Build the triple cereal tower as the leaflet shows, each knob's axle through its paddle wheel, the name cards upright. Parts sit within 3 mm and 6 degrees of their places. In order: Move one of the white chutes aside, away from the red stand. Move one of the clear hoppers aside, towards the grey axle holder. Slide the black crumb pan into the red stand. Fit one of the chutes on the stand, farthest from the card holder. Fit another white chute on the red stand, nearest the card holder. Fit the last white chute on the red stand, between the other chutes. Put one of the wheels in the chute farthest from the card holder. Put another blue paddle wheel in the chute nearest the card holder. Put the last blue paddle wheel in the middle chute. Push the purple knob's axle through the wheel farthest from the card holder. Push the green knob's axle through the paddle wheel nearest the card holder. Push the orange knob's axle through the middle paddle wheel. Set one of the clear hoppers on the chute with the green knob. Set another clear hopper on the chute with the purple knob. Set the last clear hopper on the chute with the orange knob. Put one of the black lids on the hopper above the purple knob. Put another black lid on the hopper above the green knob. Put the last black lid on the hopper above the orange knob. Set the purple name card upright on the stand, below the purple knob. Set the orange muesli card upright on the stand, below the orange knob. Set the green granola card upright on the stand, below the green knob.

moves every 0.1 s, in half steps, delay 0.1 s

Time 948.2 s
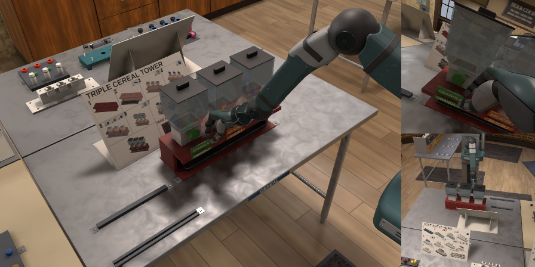C541 R500711485464593491449488585005t516533625i516561625m506544572e577597438

R524478468500498500500m500500502
R512490481
hold
hold
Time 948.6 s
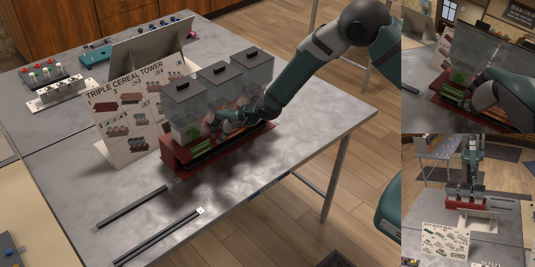C541 R504707480463593491448488584005t516533625i516561625m506543574e579590435

hold
R528498513505498496500
R556496531512498491500
R573492543515496488500
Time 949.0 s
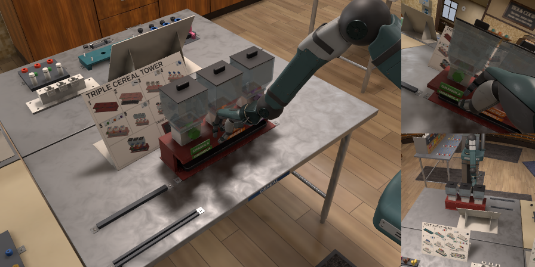C541 R507707482465594493447487584005t516533625i516561625m506543574e580590435

R577492546517496487500
R573490554516496486500
R570494557515496484500
R566494559513498484500
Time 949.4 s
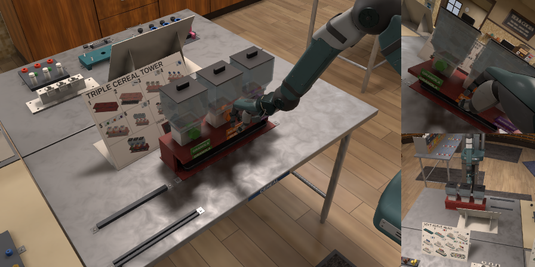C541 R522705492474597503444482581005t516533625i516561625m506543574e587585438

R559496555512498487500
R533510550509498490500
R508528544
R490538536503500497500
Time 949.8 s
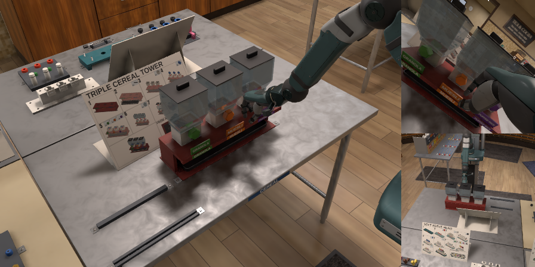C541 R532705503482598510441481578005t516533625i516561625m506543574e592585442

R484538532
R485532523
R489530517
R493528511
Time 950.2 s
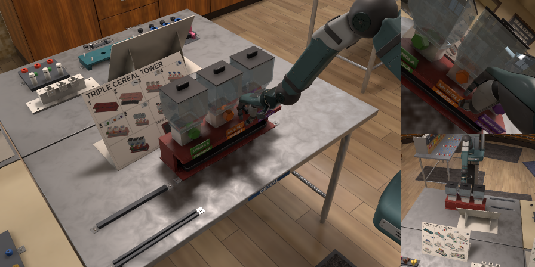C541 R529712508483598511441481578005t516533625i516561625m506543574e589592447

R496524506
R497514503
hold
hold
